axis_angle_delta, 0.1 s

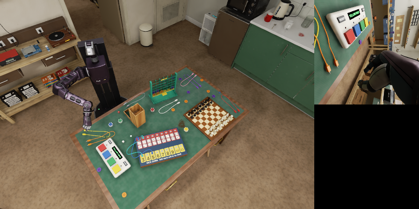R 607 -196 174, 16 -62 -77, 96 27 -2, 12, tips 13 22 104, 13 57 105, 5 37 62, -8 34 55, -18 33 50. Base. Camera 1446 153 1472, -56 18 -81, 30 95 0

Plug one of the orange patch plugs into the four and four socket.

position: 3.4 0.2 -5.2; rotation: -0.30 -0.18 -0.94 6.3; gripper: 1.2; thumb: 0.0 0.0 0.0; index: 0.0 0.0 0.0; middle: 0.0 0.0 -0.1; ring: 0.0 0.1 -0.1; little: 0.0 0.0 0.0
base: 0.0 0.0 0.0
